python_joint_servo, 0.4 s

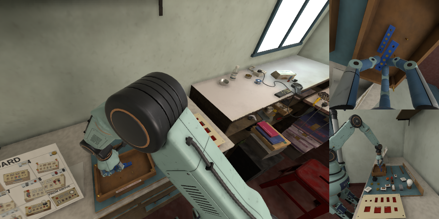R joints -39 33 103 -9 37 -135, 371 318 80, 1 0 -100, -100 -2 -1, 13, tips 0 -18 147, 9 9 144, -9 9 143. Torso joints 260. Base. Camera 49 180 732, 67 -26 -70, -36 -93 0
arm.servo_j([-0.679, 0.584, 1.794, -0.161, 0.643, -2.362])
arm.gripper.move(0.013)
arm.move_thumb(0.000, -0.018, 0.147)
arm.move_index(0.009, 0.009, 0.144)
arm.move_middle(-0.009, 0.009, 0.143)
torso.move(0.260)
base.move(0.000, 0.000, 0.000)

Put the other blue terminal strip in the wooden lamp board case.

arm.servo_j([-0.676, 0.559, 1.952, -0.188, 0.522, -2.376])
arm.gripper.move(0.000)
arm.move_thumb(0.000, -0.009, 0.142)
arm.move_index(0.006, 0.003, 0.141)
arm.move_middle(-0.006, 0.003, 0.141)
